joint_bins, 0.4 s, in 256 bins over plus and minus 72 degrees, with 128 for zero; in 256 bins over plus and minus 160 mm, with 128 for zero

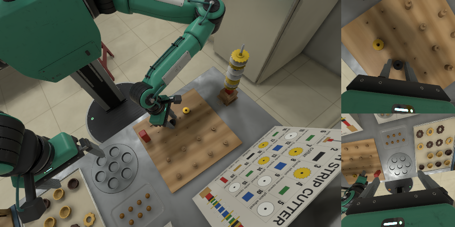R joints 106 27 -88 89 -75 99 -116, 603 -93 1047, 0 0 -100, 0 -100 0, 110. L joints 78 41 -92 117 59 -95 -61, 537 196 786, 25 24 -94, 68 -73 0, 37. Torso joints 528. Camera 816 95 1457, -42 15 -90, 57 81 -13

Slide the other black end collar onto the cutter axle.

128 128 128 128 128 128 128 255 128 128 128 128 128 128 128 0 128
